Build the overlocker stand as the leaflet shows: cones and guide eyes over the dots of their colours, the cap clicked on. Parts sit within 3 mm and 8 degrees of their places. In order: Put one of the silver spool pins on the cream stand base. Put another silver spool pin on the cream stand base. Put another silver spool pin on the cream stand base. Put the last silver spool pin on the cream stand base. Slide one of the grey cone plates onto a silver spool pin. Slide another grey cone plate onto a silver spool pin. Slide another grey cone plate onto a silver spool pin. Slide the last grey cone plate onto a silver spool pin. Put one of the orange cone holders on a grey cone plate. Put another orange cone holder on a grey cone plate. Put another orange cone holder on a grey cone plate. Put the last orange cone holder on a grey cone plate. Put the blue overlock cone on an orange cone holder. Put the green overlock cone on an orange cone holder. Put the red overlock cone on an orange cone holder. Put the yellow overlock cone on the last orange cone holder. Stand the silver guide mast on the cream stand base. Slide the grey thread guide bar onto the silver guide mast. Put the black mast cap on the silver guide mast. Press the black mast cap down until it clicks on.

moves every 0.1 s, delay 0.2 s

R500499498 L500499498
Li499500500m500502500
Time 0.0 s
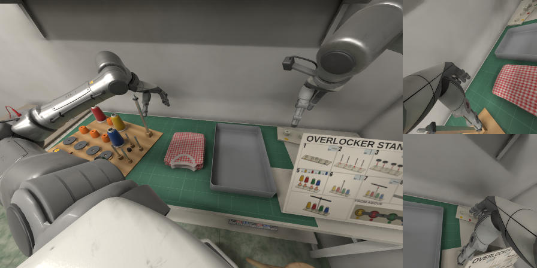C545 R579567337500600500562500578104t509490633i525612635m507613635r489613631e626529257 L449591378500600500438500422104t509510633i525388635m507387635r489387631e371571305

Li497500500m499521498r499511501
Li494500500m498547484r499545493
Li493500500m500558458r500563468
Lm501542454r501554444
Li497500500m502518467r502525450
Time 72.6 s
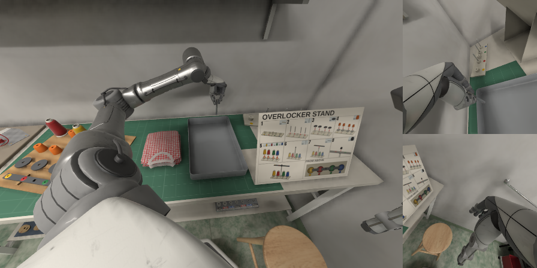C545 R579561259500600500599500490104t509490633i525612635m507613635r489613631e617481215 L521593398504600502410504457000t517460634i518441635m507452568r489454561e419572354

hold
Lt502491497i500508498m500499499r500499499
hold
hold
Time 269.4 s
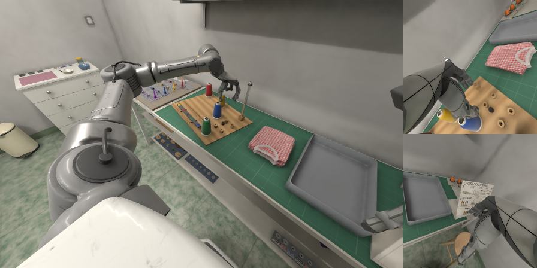C545 R579561259500600500599500490104t509490633i525612635m507613635r489613631e618481216 L533595410501600500404500472055t513485634i526413636m507414635r489457571e432553361

L489519533501498500500
L494519521
L497516510
L500509502
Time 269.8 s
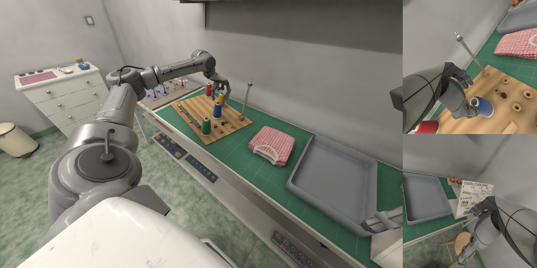C545 R579561259500600500599500490104t509490633i525612635m507613635r489613631e618481215 L527602424501600500404501470055t513485634i526413636m507414635r489457571e435556362

L500503499
hold
hold
hold
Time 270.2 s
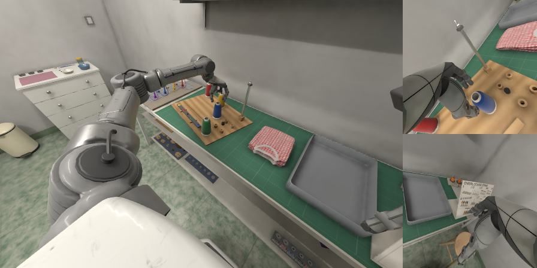C545 R579560259500600500599500490104t509490633i525612635m507613635r489613631e618481215 L526607427500600500405500470055t513485634i526413636m507414635r489457571e436559362

L500504498
L500510498500500501500
L500517498
L500520499t501497500i499502500m500502500
L501519498t501493500i499506500m500505500
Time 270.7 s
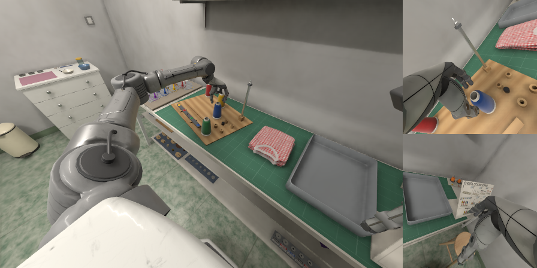C545 R579560259500600500599500490104t509490633i525612635m507613635r489613631e618481216 L526610427500600500405500470055t513485634i526413636m507414635r489457571e437561362

L500514498t501494500m500505500
L500507498t501495500i500506500m500505500
Lt501496500i500507500m500505500
Li500507500m500505500
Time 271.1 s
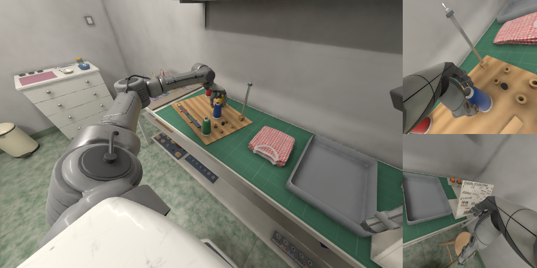C545 R579560259500600500599500490104t509490633i525612635m507613635r489613631e618481215 L526618427500600500405500470045t514479634i525419636m507418635r489457571e437564362

Lt500501500i500501499m500505500
Lt500496499i500503499m500501499
Lt501489498i500505498m500503498r500499498
Lt501487498i500506499r500500497
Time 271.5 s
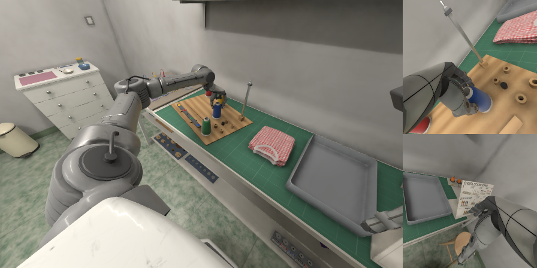C545 R579560259500600500599500490104t509490633i525612635m507613635r489613631e618481216 L526618427500600500405500470041t514479634i526423635m507422635r489457571e437564362

Lt501487498i499506499m499504499r500500497
Lt501487498i499507499m499505499r500500497
Lt501487498i499508499r500500497
Lt501486497i499509498m500506498r500500497
Lt501485497r500499497
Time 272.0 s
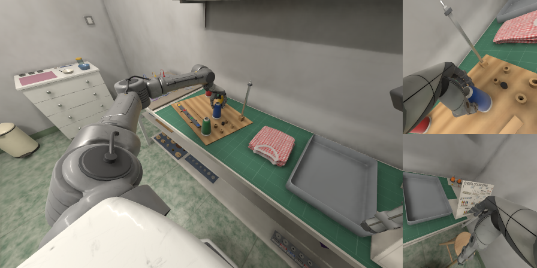C545 R579560259500600500599500490104t509490633i525612635m507613635r489613631e618481216 L526618427500600500405500470039t514477634i526423635m506423635r489456567e437564362

L500497499t501485497r500499497
L500490499t501485497m500506499r500499497
L500481498t501485497r500499497
L500469497t501485497e500484501
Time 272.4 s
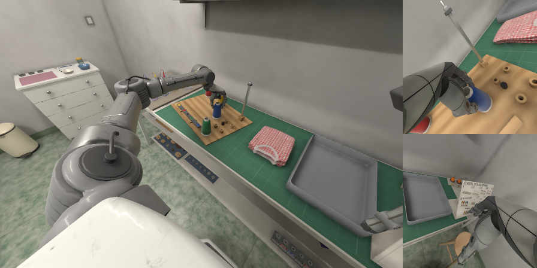C545 R579560259500600500599500490104t509490633i525612635m507613635r489613631e618481215 L526618427500600500405500470038t514477634i526423635m506423635r489455563e437563362

L500459496t501485497r500499499
L499451494t501485497r500499499
L498448490t501485497
L498448485t501485497
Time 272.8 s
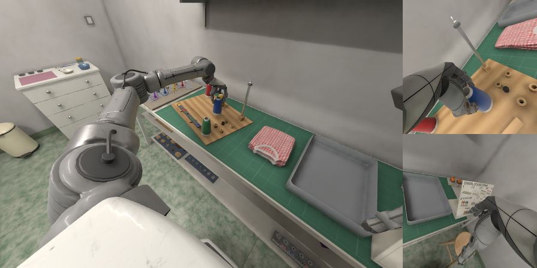C545 R579560259500600500599500490104t509490633i525612635m507613635r489613631e618480215 L526604426500600500405500470038t514477634i526423635m506423635r489454561e436555362

L497450480499501500500t501485497
L496455471499503500500t501485497
L494461465500504500500t501485497e483481493
L494470463500504500500t501485497e482482492
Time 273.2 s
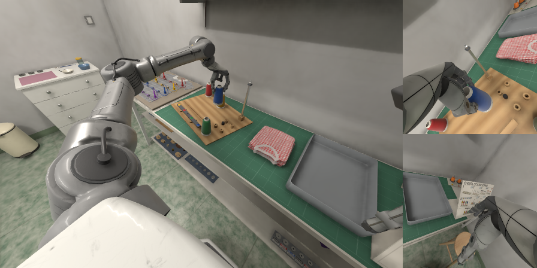C545 R579560259500600500599500490104t509490633i525612635m507613635r489613631e618480215 L525583420500600500404500471038t514477634i526423635m506423635r489454560e431547361

L495478466499503500500t501485497
L496491473499502500500t501485497
L498500482t501485497
L499504490t501485497
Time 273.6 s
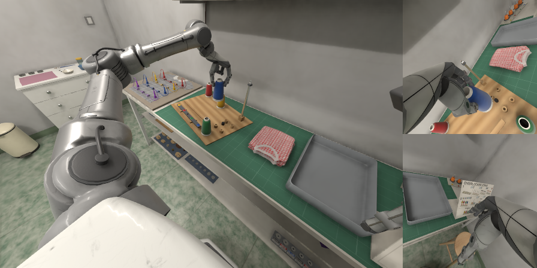C545 R579560259500600500599500490104t509490633i525612635m507613635r489613631e618481216 L523573406500600500403500475038t514477634i526423635m506423635r489454560e424541357

Lt501485497
Lt501485497
Lt501485497
Lt501485497
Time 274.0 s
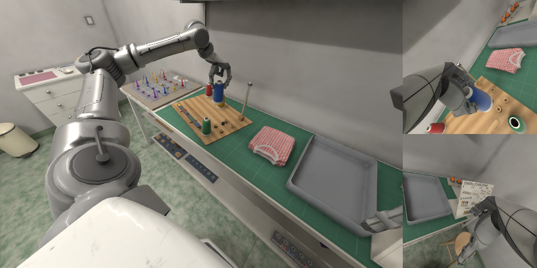C545 R579560259500600500599500490104t509490633i525612635m507613635r489613631e618481216 L522574403500600500403500476038t514477634i526423635m506423635r489454560e422541357

Lt500485497 B501501496
Lt500485497 B502501490
Lt500485497 B504502481
Lt500485497 B505503474
Lt500485497m501506498 B507505466
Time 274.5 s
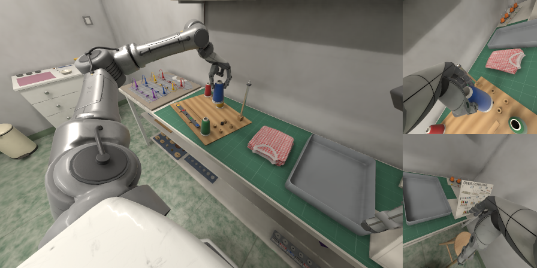C545 R579560259500600500599500490104t509490633i525612635m507613635r489613631e618481215 L522574403500600500403500476038t514477634i526423635m506423635r489454560e424541358

Lt500485497 B508506459
Lt500485497 B510507451
Lt500485497 B511507445
Lt500485497i498509499 B513507439
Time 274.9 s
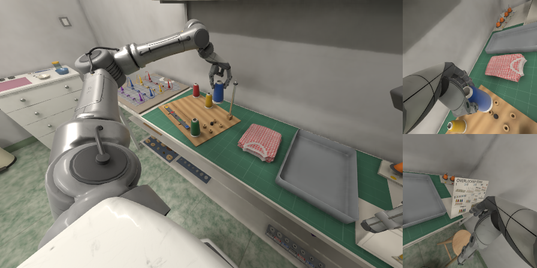C545 R579560259500600500599500490104t509490633i525612635m507613635r489613631e618481214 L522574403500600500403500476038t514477634i526423635m507423635r489454560e425541359

Lt500485497 B514508434
Lt501485497 B515509429
Lt501485497i498509498 B515510424
Lt501485497m500505498 B516510420
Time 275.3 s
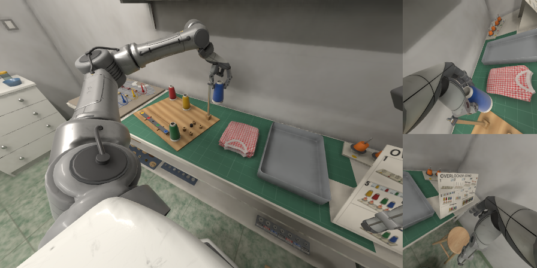C545 R579560259500600500599500490104t509490633i525612635m507613635r489613631e618481213 L522574403500600500403500476038t514477634i526423636m507423635r489454560e426541360

Lt501485497 B517510417
Lt501485497 B518510416
Lt501485497 B518510414
Lt501485497 B518510413
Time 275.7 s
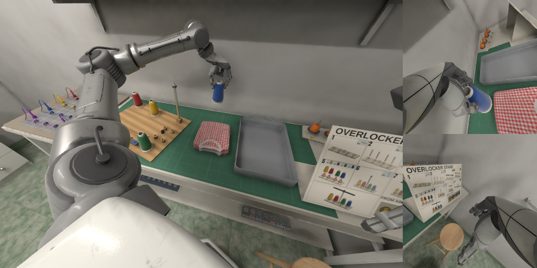C545 R579560259500600500599500490104t509490633i525612635m507613635r489613631e618481213 L522574403500600500403500476038t514477634i526423636m507423635r489454560e427541360

Lt501485497 B518511412
Lt501485497 B518511414
Lt501485497 B518511415
Lt501485497 B517510417
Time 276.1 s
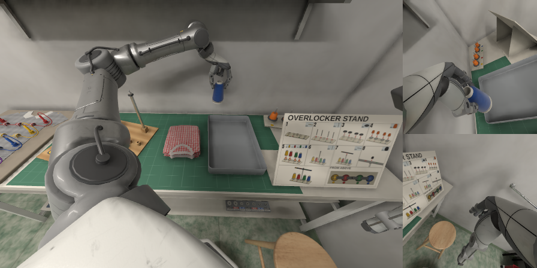C545 R579560259500600500599500490104t509490633i525612635m507613635r489613631e618481213 L522574403500600500403500476038t514477634i526423636m507423635r489454560e427541360

Lt501485497 B517510420
Lt501485497 B516509423
Lt501485497 B515509428
Lt501485497 B514508432
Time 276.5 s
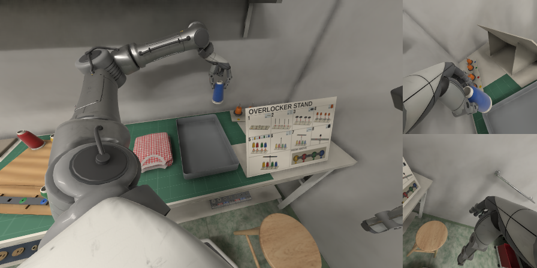C545 R579560259500600500599500490104t509490633i525612635m507613635r489613631e618481213 L522574403500600500403500476038t514477634i526423636m507423635r489454560e427541359

Lt501485497 B513508438
Lt501485497m500505499 B511507444
Lt501485497 B510506450
Lt501485497 B509505457
